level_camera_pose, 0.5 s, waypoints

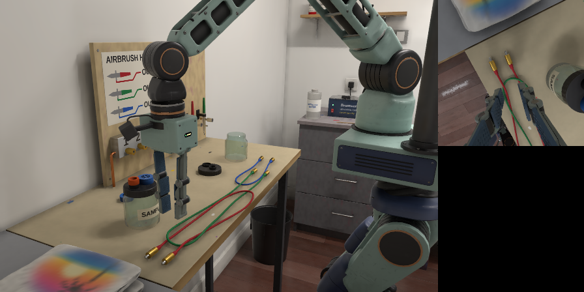R -94 315 650, 1 100 1, -81 0 59, 31. Base. Camera 407, 0 29 96, 100 0 0
R477579412501600501419500559031 B500500500

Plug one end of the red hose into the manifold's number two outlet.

R475581401500600500413500550028
